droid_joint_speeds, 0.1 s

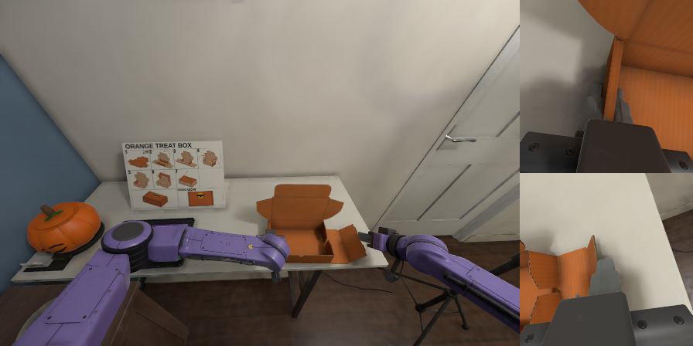R joints 107 106 51 125 -107 -37 50, 461 -391 54, 66 19 -72, -7 -95 -31, 0. L joints 76 13 78 103 -117 -98 127, 483 -55 25, 62 -4 -78, -6 -100 0, 14. Torso joints 741. Base. Camera 131 -5 647, 77 -3 -64, -4 -100 0

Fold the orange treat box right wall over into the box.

[0.01, 0.01, 0.00, 0.08, 0.14, 0.08, 0.02, 0.81, 0.00, 0.00, 0.00, 0.00, 0.00, -0.01, 0.00, 0.88, 0.000, 0.000, 0.000, 0.00]
